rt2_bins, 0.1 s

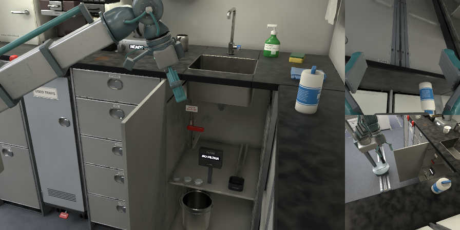R 728 169 1203, 33 8 -94, -24 97 0, 96. Base. Camera 786 -614 1497, -8 91 -41, 99 10 1

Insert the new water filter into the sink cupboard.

0 128 128 128 128 128 128 0 152 123 133
